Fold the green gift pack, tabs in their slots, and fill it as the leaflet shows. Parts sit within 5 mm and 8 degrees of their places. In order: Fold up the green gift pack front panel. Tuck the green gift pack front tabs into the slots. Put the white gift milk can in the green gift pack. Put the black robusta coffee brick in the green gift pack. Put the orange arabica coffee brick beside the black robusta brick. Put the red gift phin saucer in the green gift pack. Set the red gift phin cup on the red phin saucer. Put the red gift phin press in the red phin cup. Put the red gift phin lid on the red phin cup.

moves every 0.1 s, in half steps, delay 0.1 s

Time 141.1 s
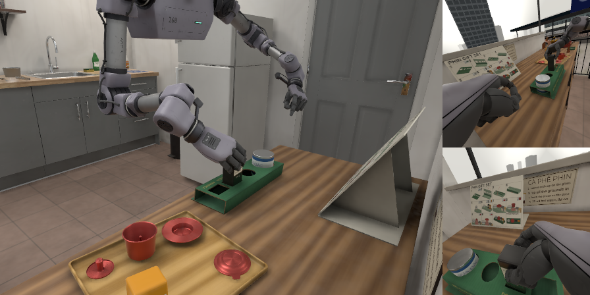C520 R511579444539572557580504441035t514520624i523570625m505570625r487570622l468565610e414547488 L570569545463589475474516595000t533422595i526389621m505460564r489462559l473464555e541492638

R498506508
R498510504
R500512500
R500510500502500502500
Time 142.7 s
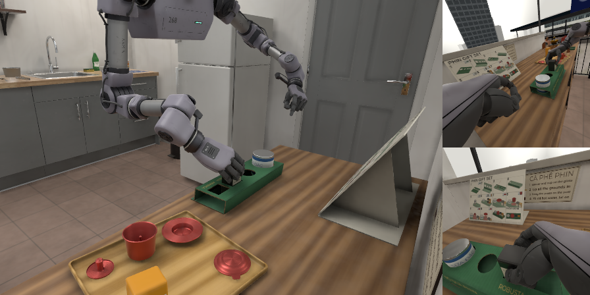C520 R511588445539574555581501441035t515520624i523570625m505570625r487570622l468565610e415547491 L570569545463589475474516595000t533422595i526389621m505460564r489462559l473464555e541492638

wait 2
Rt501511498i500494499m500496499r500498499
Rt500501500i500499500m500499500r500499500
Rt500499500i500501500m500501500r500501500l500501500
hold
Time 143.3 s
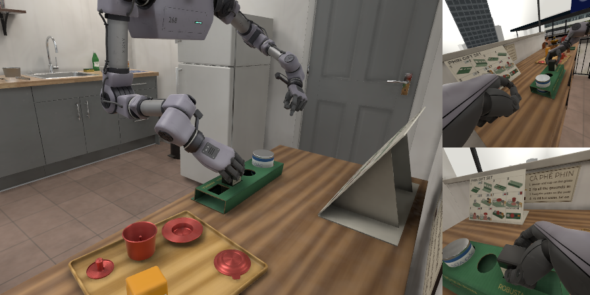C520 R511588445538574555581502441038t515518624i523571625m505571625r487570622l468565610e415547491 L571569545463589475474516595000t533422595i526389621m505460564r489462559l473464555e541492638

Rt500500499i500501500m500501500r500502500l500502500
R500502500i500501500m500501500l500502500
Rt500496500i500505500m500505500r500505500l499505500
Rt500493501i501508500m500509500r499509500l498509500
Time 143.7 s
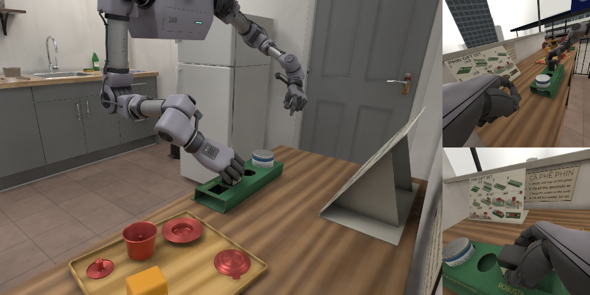C520 R510588445538574555581502441041t515518624i523573625m505573626r487573622l468568610e415547491 L570569545463589475474516595000t533422595i526389621m505460564r489462559l473464555e541492638

Rm500507500l498511500
Rt500498500l498510500
Ri500501500r500501500
hold
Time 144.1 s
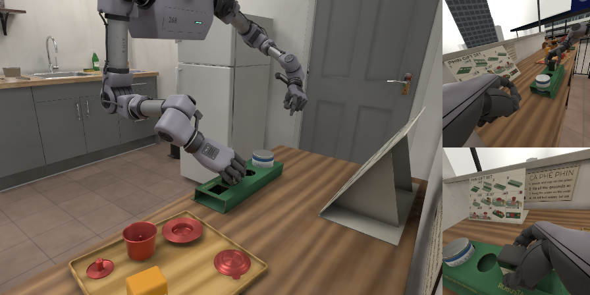C520 R510588445538574555581502441052t515513624i523580625m505580626r486580622l465580610e415547491 L570569545463589475474516595000t533422595i526389621m505460564r489462559l473464555e541492638

Rt500501500
hold
R500498500
R500496500
R500490500
R500478500
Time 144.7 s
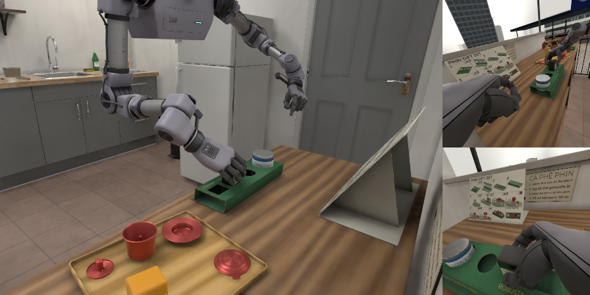C520 R510588445538574555581502441051t515514624i523580625m505580626r486580622l465581610e415547491 L570569545463589475474516595000t533422595i526389621m505460564r489462559l473464555e541492638

R498464494t500497500i500503500m500503500r500503500l499503500
R493456482498500500500t500494500i501506500m500507500r499507500l499504500
R486458459496502502500l499504500
R479468433494502506500t500496500l499503500
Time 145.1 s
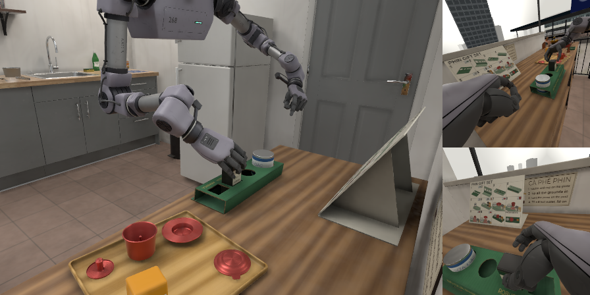C520 R509580443538575554580502440059t515510624i524584625m505584626r486584622l464584610e414547489 L570569545463589475474516595000t533422595i526389621m505460564r489462559l473464555e541492638

R472480409492504506500r500501500
R465488394490504506500i500501500
R461492384488504509500
R460490380488506509500l500501500
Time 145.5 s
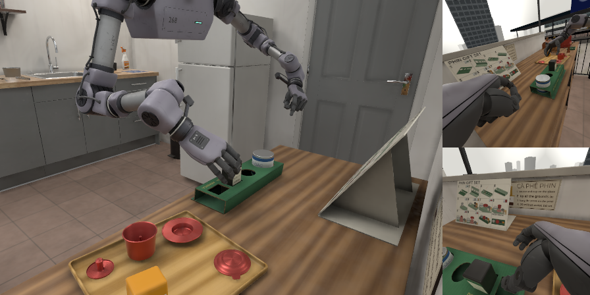C520 R502576422535580548579502438064t515507624i524586625m505587626r486587622l464587610e405545470 L570569545463589475474516595000t533422595i526389621m505460564r489462559l473464555e541492638

R462492384488506509500
R461494384488506511500
R461494384488506511500l500502499
R461492384488506509500
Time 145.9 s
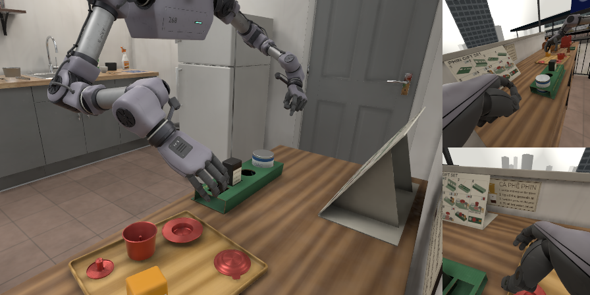C520 R494575397531586540576503435064t515507624i524586625m505587626r486587622l464587610e398536448 L570569545463589475474516595000t533422595i526389621m505460564r489462559l473464555e541492638

R461492384486504509500
R463494386486504509500
R462494384488506509500l499503499
R462494384488506509500
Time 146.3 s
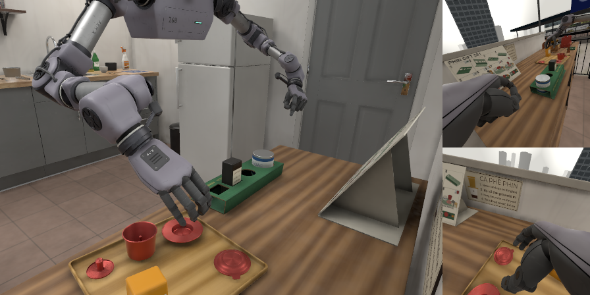C520 R485573371527591531574502432064t515507624i524586625m505587626r486587622l464586610e399527434 L570569545463589475474516595000t533422595i526389621m505460564r489462559l473464555e541492638

R460492382488506511500
R461492384488506511500
R463494388486506511500
R467496397488504509500
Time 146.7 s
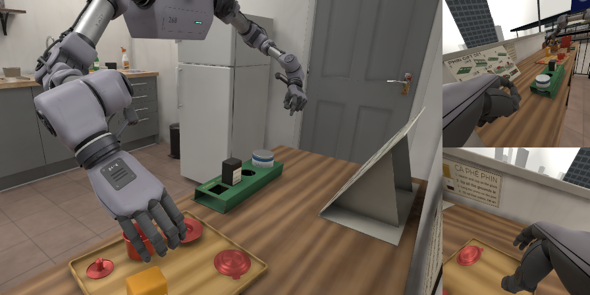C520 R475571342521595522570501429064t515507624i524586625m505587626r486587622l464587610e411520421 L570569545463589475474516595000t533422595i526389621m505460564r489462559l473464555e541492638

R474496417490502506500
R483496443492502506500
R491500468
R497502488
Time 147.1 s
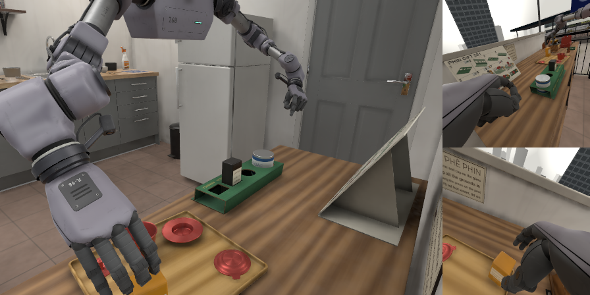C520 R470571329518597517569500428064t515507624i524586625m505587626r486587622l464587610e420515415 L570569545463589475474516595000t533422595i526389621m505460564r489462559l473464555e541492638

hold
hold
R504512504500508500500
R508526506500518500500
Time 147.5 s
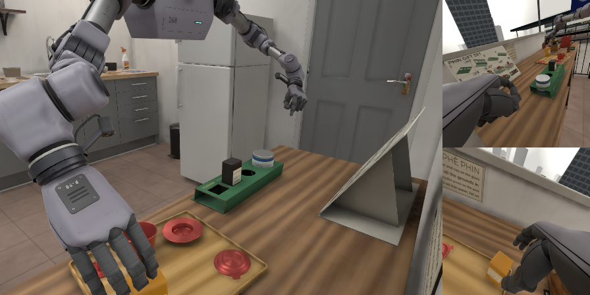C520 R471571328518597517568500426064t515507624i524586625m505587626r486587622l464587610e422514414 L570569545463589475474516595000t533422595i526389621m505460564r489462559l473464555e541492638

R513544511500522500500
R515552511498520500500
R512556509500512500500
R510548508500504500500t500502500i500498500m500498500r500498500l500500499
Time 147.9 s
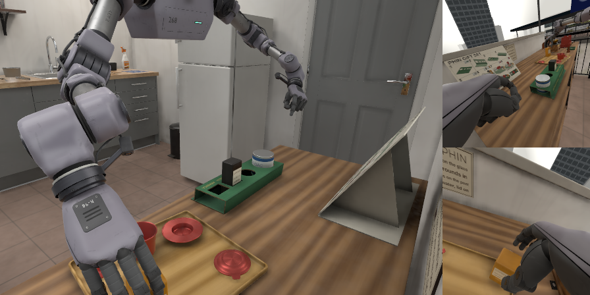C520 R473582331520597514557500418064t515507624i524586625m505587626r486587622l464587610e424520419 L570569545463589475474516595000t533422595i526389621m505460564r489462559l473464555e541492638

R508532504t500505500i500495500m500495500r500495500l501497500
R504518502t500508500i499492500m500491500r501492500l501494499
Rt500511500i499490500m500489500r501490500l501493499
R500502500t500511500i499489500m500489500r501489500
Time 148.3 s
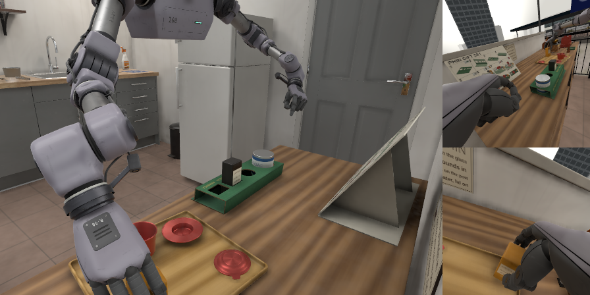C520 R474587331520597514557500418049t515515624i523579625m505578626r486579622l465579610e427520419 L570569545463589475474516595000t533422595i526389621m505460564r489462559l473464555e541492638

Rt500510500i499489500m500489500r501489500l501495499
Rt500508500i500495500m500494500r500495500l501493500
Rt500501499i500499499m500499499r500495500l501496500
Rt501510498i500496499m500499499r500499500l501494500
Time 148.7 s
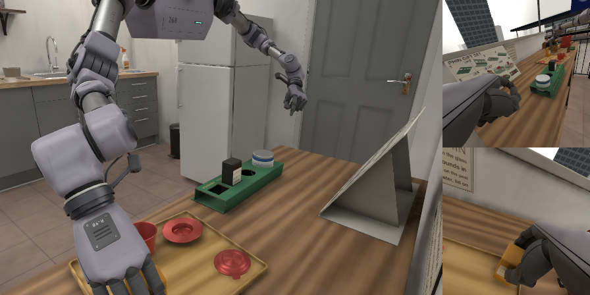C520 R474587331520597514557500418037t515520625i523572626m505571626r487571622l467572610e427520419 L570569545463589475474516595000t533422595i526389621m505460564r489462559l473464555e541492638

Rt501518496i499492498m500496498r500498499
Rt501520495i499490498r500497499
Rt501520495i499489498m500493498l500498500
Rt501520495r500497499l501497500
Ri499488497
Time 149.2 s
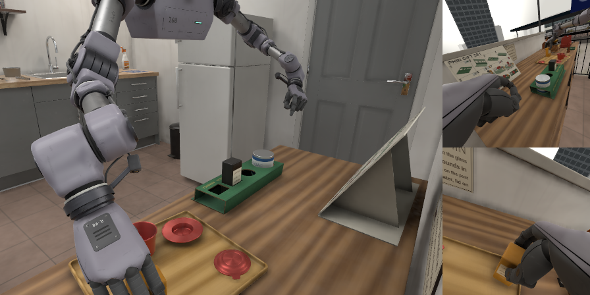C520 R474587331520597514557500418035t515521624i523571625m505571625r487571622l468566609e427520419 L570569545463589475474516595000t533422595i526389621m505460564r489462559l473464555e541492638

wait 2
R500494500
R500486500
R500470500
R500454498
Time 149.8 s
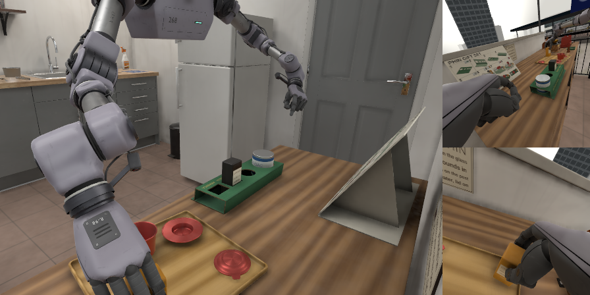C520 R474585331520597514557500418035t515521624i523571625m505571625r487571622l468565609e425520419 L570569545463589475474516595000t533422595i526389621m505460564r489462559l473464555e541492638

R500432498
R500414500
R500396500
R500390500
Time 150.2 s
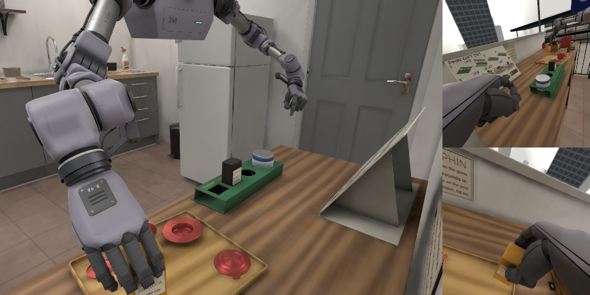C520 R474572331520597513557500418035t515521624i523571625m505571625r487571622l468565609e419520419 L570569545463589475474516595000t533422595i526389621m505460564r489462559l473464555e541492638

R500382498
R500386498
R500394500
R500414500
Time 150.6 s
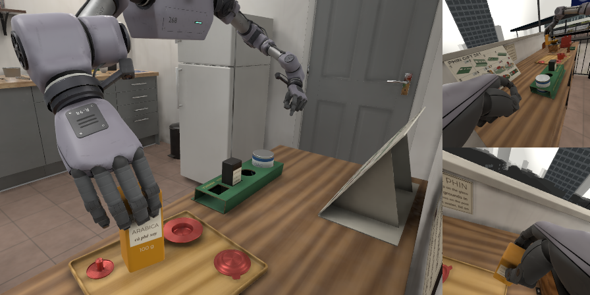C520 R474548331520597513557500418035t515521624i523571625m505571625r487571621l468565609e412513415 L570569545463589475474516595000t533422595i526389621m505460564r489462559l473464555e541492638

R500436500
R500460500
R500480500
hold
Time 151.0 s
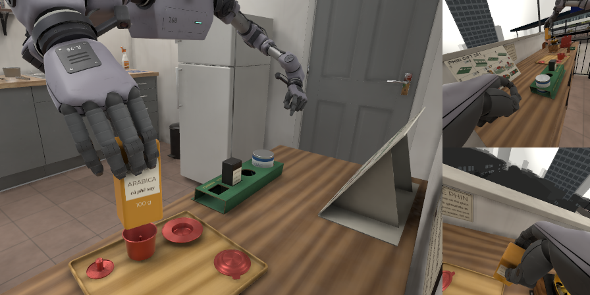C520 R474533331520597514557500418035t515521624i523571625m505571625r487571621l468565609e410508412 L570569545463589475474516595000t533422595i526389621m505460564r489462559l473464555e541492638

hold
hold
B497503503
B489511514
B478523528
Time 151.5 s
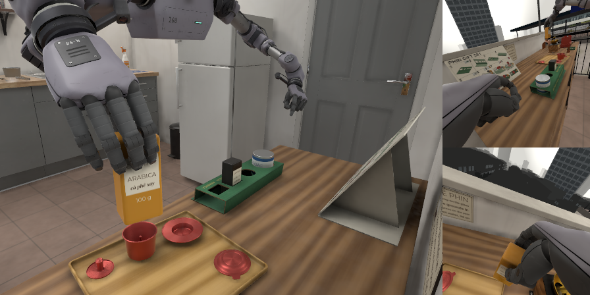C520 R475532331520597514557500418035t515521624i523571625m505571625r487571621l468565609e410508412 L570569545463589474474516595000t533422595i526389621m505460564r489462559l473464555e541492638

R500504508 B469533540
B464538546
B463538547
B467533542
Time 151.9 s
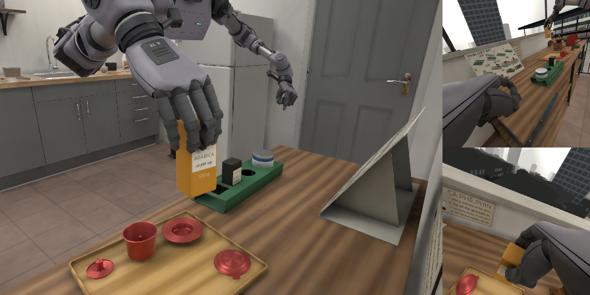C520 R495533353518597516566500425035t515521624i523571625m505571625r487571621l468565609e422508426 L567569576466589471464516592000t533422595i526389621m505460564r489462559l473464555e527492664

B475525532
B486514518
hold
hold
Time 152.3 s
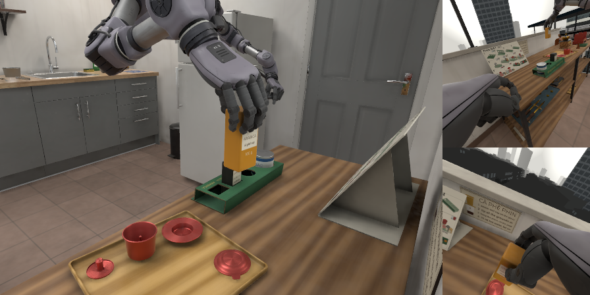C520 R510533374517597518573500431035t515521624i523571625m505571625r487571621l468565609e431508439 L560569603469589468454516588000t533422595i526389621m505460564r489462559l473464555e512492687

hold
hold
hold
hold
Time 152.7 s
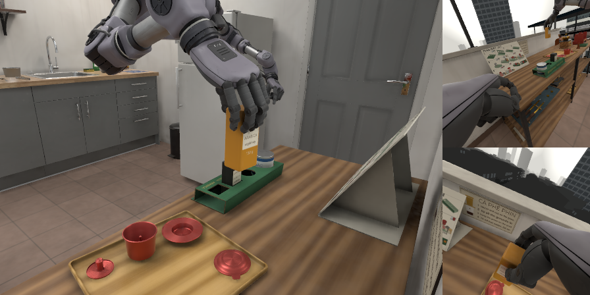C520 R510533373517597518573500431035t515521624i523571625m505571625r487571621l468565609e431508438 L560569602469589468455516588000t533422595i526389621m505460564r489462559l473464555e512492686

hold
R497510514
R496522532500498500500
R491538557
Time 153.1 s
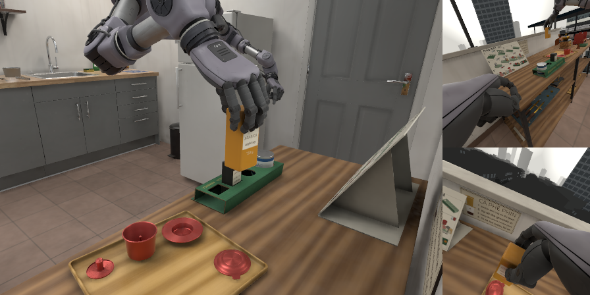C520 R510533374517597518573500431035t515521624i523571625m505571625r487571621l468565609e429509439 L560569602469589467455516588000t533422595i526389621m505460564r489462559l473464555e512492686

R486552577500496500500
R482566593
R483570601502496500500
R483574607502494500500
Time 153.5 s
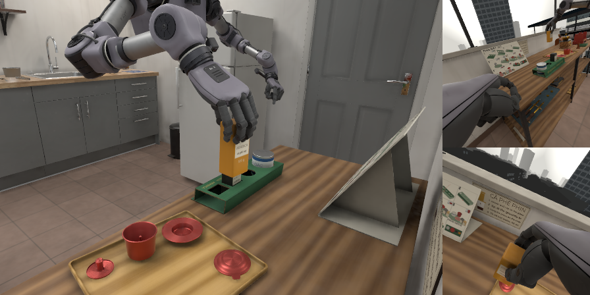C520 R507544389516597517574500433035t515521624i523571625m505571625r487571621l468565609e415512443 L560569602469589468455516588000t533422595i526389621m505460564r489462559l473464555e512492687

R481574607500494500500
R481572607500494500500
R483574607502494500500
R485566597
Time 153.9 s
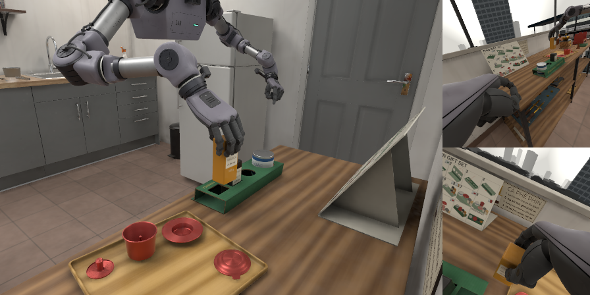C520 R504560413515597518577500436035t515521624i523571625m505571625r487571621l468565609e402519454 L560569602469589468455516588000t533422595i526389621m505460564r489462559l473464555e512492686

R486558587502496500500
R489544565
R494528538
R497512516500498500500
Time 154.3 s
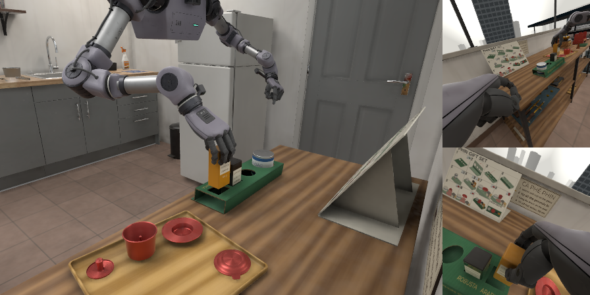C520 R501573432515597519578500438035t515521624i523571625m505571625r487571621l468565609e399531472 L560569602469589468455516588000t533422595i526389621m505460564r489462559l473464555e512492687

hold
hold
hold
hold
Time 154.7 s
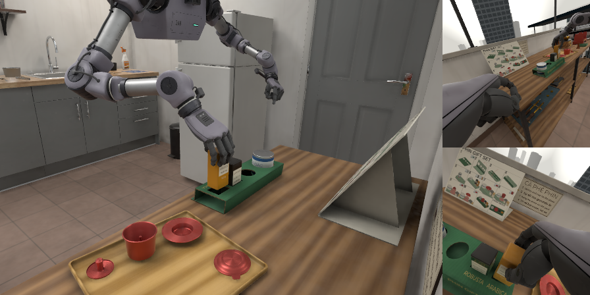C520 R500574433515597519579500439035t515521624i523571625m505571625r487571621l468565609e399531472 L560569602469589468455516588000t533422595i526389621m505460564r489462559l473464555e512492686

R500500500
R502502498504500500500
R504502492510498502500
R503502488514496501500
R503502486514496501500
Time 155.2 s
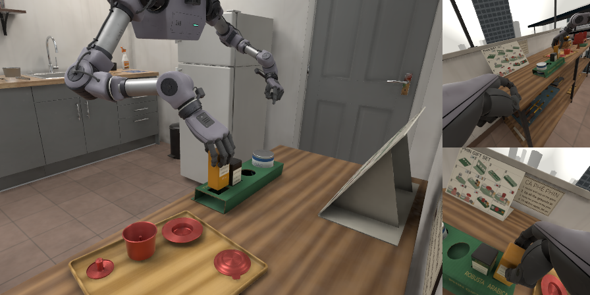C520 R501575433514596524580503440035t515521624i523571625m505571625r487571621l468565609e399529469 L560569602469589468455516588000t533422595i526389621m505460564r489462559l473464555e512492687

R503504486514498501500
R503504486514500501500
R501504486512500501500
R501504488508500502500
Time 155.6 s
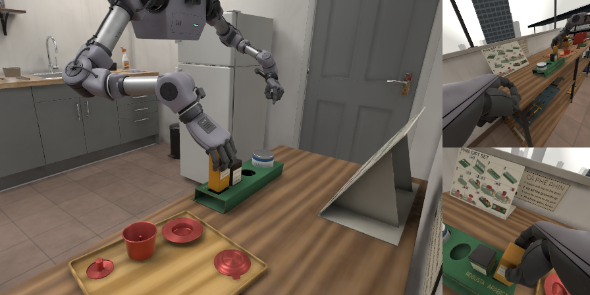C520 R501576430513593534580510441035t515521624i523571625m505571625r487571621l468565609e402527464 L560569602469589468455516588000t533422595i526389621m505460564r489462559l473464555e512492687

R502506492504500502500
R502508498500500500500
R498508504494500498500t502520495i499490498r500498500
R496506510488500499500
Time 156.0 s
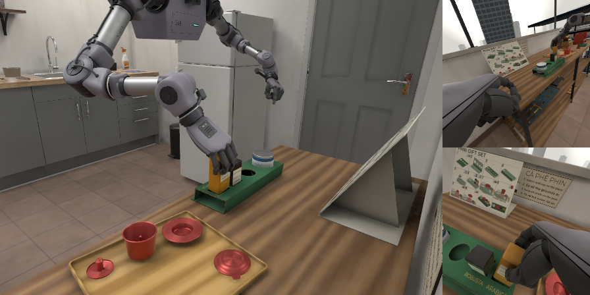C520 R502577429512592537580512442035t515521624i523571625m505571625r487571621l468565609e403527463 L560569602469589468455516588000t533422595i526389621m505460564r489462559l473464555e512492687

R499504512486500499500
R501504512488500499500
R499504512488500499500
R497506512488500499500
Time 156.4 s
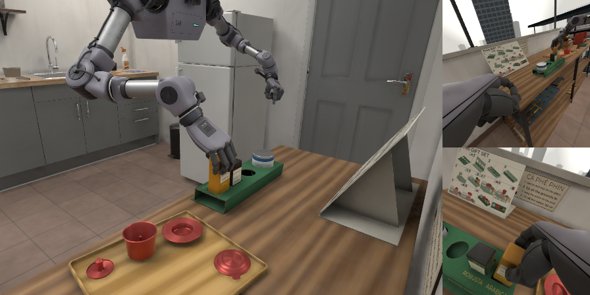C520 R501578431513595527580506441035t515522624i523571625m505571625r487571622l468565609e401531470 L560569602469589468455516588000t533422595i526389621m505460564r489462559l473464555e512492687

R499506512488500499500
R500506510490500498500
R500508506496500500500
R498510502
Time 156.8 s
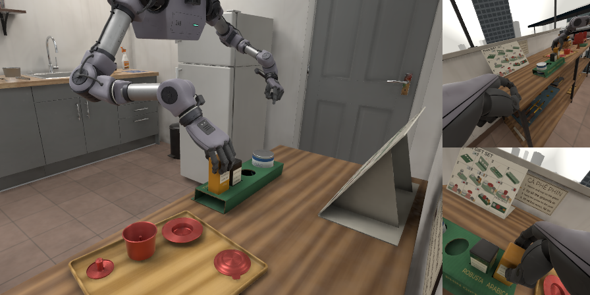C520 R501580433514597520580500441035t515522624i523571625m505571625r487571622l468565609e401534475 L560569602469589468455516588000t533422595i526389621m505460564r489462559l473464555e512492687

R498510500502500502500
R498510500
R500510500
R500512502500500502500
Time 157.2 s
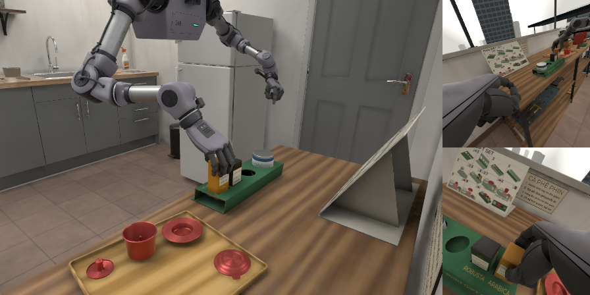C520 R501582433513597520580501441035t515522624i523571625m505571625r487571622l468565609e402535476 L560569602469589468455516588000t533422595i526389621m505460564r489462559l473464555e512492687

R500512502
R500512500
R498512500
R498510500
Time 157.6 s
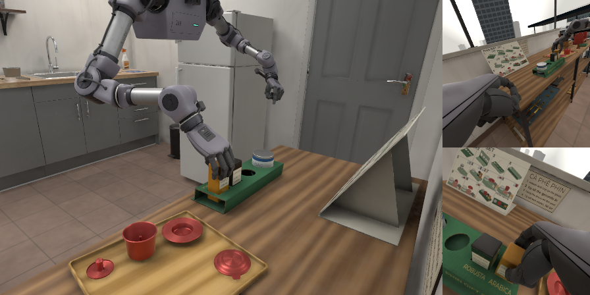C520 R501585433513597520580502441035t515522624i523571625m505571625r487571622l468565609e403536477 L560569602469589468455516588000t533422595i526389621m505460564r489462559l473464555e512492687

R498512500
R500512500
R500510502
R500506500
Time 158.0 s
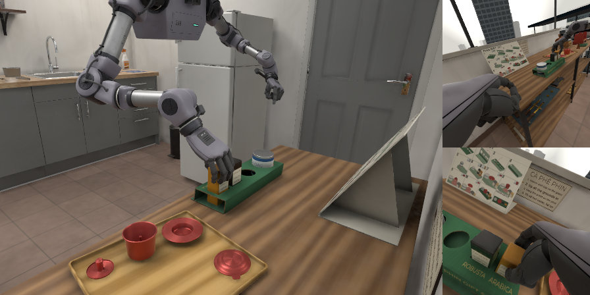C520 R500587433513597520580502441035t515522624i523571625m505571625r487571622l468565609e404537478 L560569602469589468455516588000t533422595i526389621m505460564r489462559l473464555e512492687

hold
hold
hold
R500500500
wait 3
R500500500
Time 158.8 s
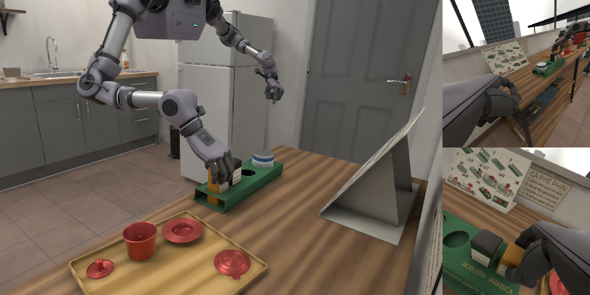C520 R501587433513597520580502441035t515521624i523572625m505571625r487571622l468565609e404537479 L560569602469589468455516588000t533422595i526389621m505460564r489462559l473464555e512492687

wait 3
Rt501515497i500492499m500496499
Rt500505500i500497500m500498500r500499500
Rt500499500i500501500m500501500r500501500
Rl500501500
Ri500501500m500501500r500502500l500502500
Rt500500499i500501500m500501500
Rt500498500i500503500m500503500r500503500l499504500
Rt500494500i501506500m500507500r499507500l498508500
Rt500494500i501506500r499507500l498511500
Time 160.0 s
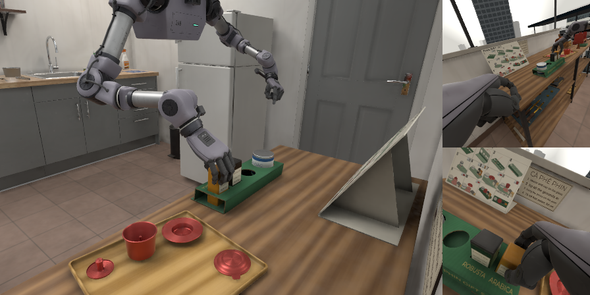C520 R501587433513597520580502441040t515519624i523574626m505574626r487573622l468568609e404537478 L560569602469589468455516588000t533422595i526389621m505460564r489462559l473464555e512492687

Rt500496500l498511500
hold
hold
hold
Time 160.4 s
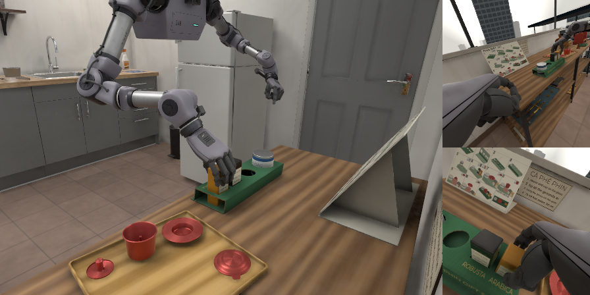C520 R501587433513597520580502441051t515513624i523580626m505580626r486580622l465580610e404537478 L560569602469589468455516588000t533422595i526389621m505460564r489462559l473464555e512492687

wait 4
R498490500
R498478500
R500460500
R500448500
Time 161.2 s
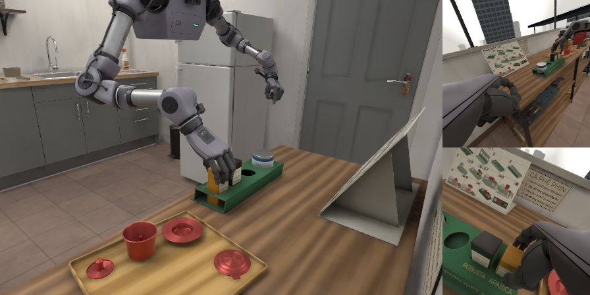C520 R500584433513597520580502441052t515513624i523580626m505580626r486580622l465581610e402535476 L560569602469589468455516588000t533422595i526389621m505460564r489462559l473464555e512492687

R500440500
R500438500
R500452500
R500466500
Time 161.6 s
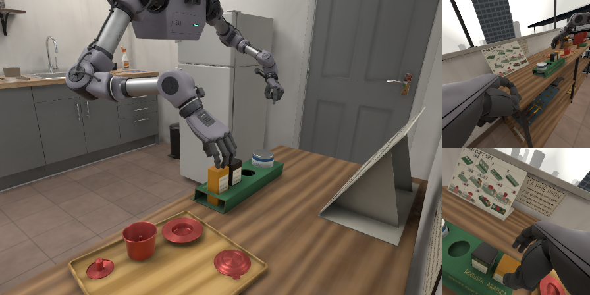C520 R500571433513597520580502440052t515513624i523580626m505580626r486580622l465581610e398529469 L560569602469589467455516588000t533422595i526389621m505460564r489462559l473464555e512492686

R500482500
hold
hold
hold
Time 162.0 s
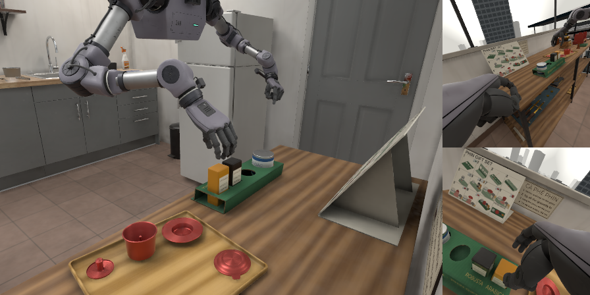C520 R500568433513597521580502441052t515513624i523580626m505580626r486580622l465581610e398527467 L560569602469589468455516588000t533422595i526389621m505460564r489462559l473464555e512492687

Rt500498501i501504501m500496498r500499499
Rt500490501i501512501m500479488r501485494l501493500
Rt500481500i502519500m500466468r503466477l506473492
Rt500478498i502519498m500471458r502463458l508458472
Ri501514498m500484466r501475455l507465457
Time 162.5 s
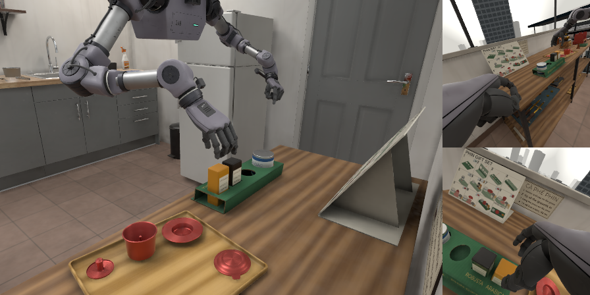C520 R500568433513597520580502441058t515500625i525595626m505552604r488555608l469563606e398527467 L560569602469589468455516588000t533422595i526389621m505460564r489462559l473464555e512492687

Rm500496480l503484460
Rt500497499m500499491l500499479
Rm500500495r500500494l500500493
R500502498t500506501i500498500r500501496l500500496
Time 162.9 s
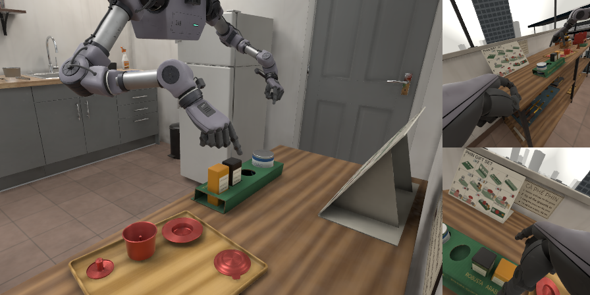C520 R500568433513597520580502441071t515489623i526605625m505543576r489539570l473537563e398527467 L560569602469589468455516588000t533422595i526389621m505460564r489462559l473464555e512492687

R495508486498502500500t500510501i499495501l500500497
R491518472496506502500t500512501i499492501
R484534449494510504500t500511499i499491501
R479548429492512506500t500511493i499490500
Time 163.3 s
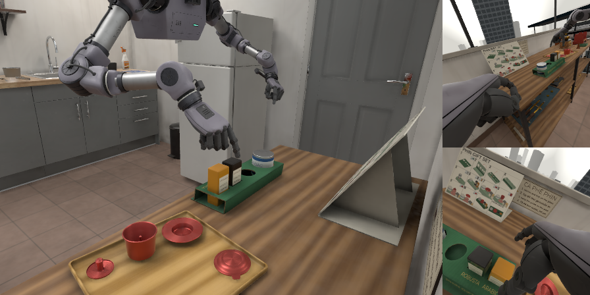C520 R499571429512598518579502438057t515499624i525598626m505543574r489540566l473537560e398527466 L560569602469589468455516588000t533422595i526389621m505460564r489462559l473464555e512492687

R476556413490514508500t500511489i499489496
R473562403488518511500t500511486i499489491
R471568399486520511500t500511490i499490487
R469568401486518511500t500504495i499491488
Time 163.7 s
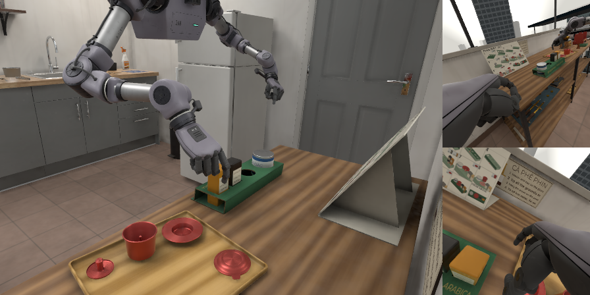C520 R493584409507599511571503429035t515514612i524583620m505543574r489540566l473537560e405530466 L560569602469589468455516588000t533422595i526389621m505460564r489462559l473464555e512492687

R472564407486516509500t500503498i499491492
R476554419488516509500t500502499i500496496
R483540443490512506500i500497499
R490526464492506504500t500504500
